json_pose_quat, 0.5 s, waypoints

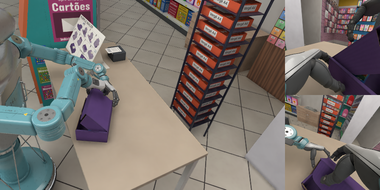R 536 59 164, -7 33 -94, 99 12 -3, 66, tips 16 4 125, 21 85 125, 4 85 125. L 587 103 49, -24 -73 -64, -91 40 -11, 80, tips 15 1 125, 21 -94 126, 4 -94 126. Base. Camera 578 -807 897, 18 75 -64, 98 -13 13
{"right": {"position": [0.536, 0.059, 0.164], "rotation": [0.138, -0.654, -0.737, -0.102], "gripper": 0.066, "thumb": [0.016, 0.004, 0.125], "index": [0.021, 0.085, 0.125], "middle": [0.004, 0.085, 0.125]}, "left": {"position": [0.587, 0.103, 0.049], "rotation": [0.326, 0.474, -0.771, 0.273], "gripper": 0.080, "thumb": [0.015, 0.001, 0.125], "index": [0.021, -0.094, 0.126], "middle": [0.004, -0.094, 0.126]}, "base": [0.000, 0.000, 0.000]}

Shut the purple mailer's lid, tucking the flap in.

{"right": {"position": [0.511, 0.062, 0.125], "rotation": [0.007, -0.618, -0.745, -0.251], "gripper": 0.047, "thumb": [0.014, 0.015, 0.124], "index": [0.021, 0.086, 0.125]}, "left": {"position": [0.587, 0.103, 0.048], "rotation": [0.327, 0.474, -0.771, 0.272], "gripper": 0.079, "index": [0.021, -0.093, 0.126]}}
